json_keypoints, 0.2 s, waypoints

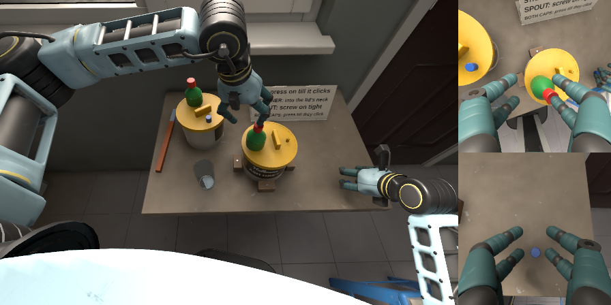R 440 -277 45, 55 15 -82, 26 -97 0, 31, tips 19 -23 131, 19 24 131, -19 23 131, -19 -24 131. L 451 44 219, 22 -19 -96, -4 -98 19, 46, tips 19 31 131, 19 -31 131, -19 -31 131, -19 32 131. Base. Camera 116 15 581, 51 11 -85, 21 -98 0
{"right": {"points": [373.6, -295.1, 143.3, 433.2, -252.4, 45.0, 446.5, -301.4, 44.9], "thumb": [18.5, -23.4, 131.2], "index": [18.6, 23.6, 131.4], "middle": [-18.6, 23.0, 131.2], "ring": [-18.6, -23.7, 131.0]}, "left": {"points": [424.7, 67.4, 333.7, 449.2, 11.6, 225.2, 451.9, 76.5, 212.6], "thumb": [18.5, 31.1, 131.0], "index": [18.6, -31.2, 131.0], "middle": [-18.6, -30.5, 130.8], "ring": [-18.6, 32.0, 131.5]}, "base": [0.0, 0.0, 0.000]}

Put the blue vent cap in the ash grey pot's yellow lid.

{"right": {"points": [373.8, -295.1, 127.5, 433.1, -251.8, 29.0, 446.7, -301.9, 28.9], "thumb": [18.5, -23.5, 131.2], "index": [18.6, 23.4, 131.4], "middle": [-18.6, 23.3, 131.5], "ring": [-18.6, -23.3, 131.0]}, "left": {"points": [423.7, 62.7, 320.1, 449.6, 11.4, 209.7, 452.3, 76.5, 199.8], "thumb": [18.5, 30.9, 130.7], "index": [18.6, -31.2, 130.7], "middle": [-18.6, -30.1, 130.3], "ring": [-18.6, 28.2, 133.9]}, "base": [0.1, -0.2, 0.000]}
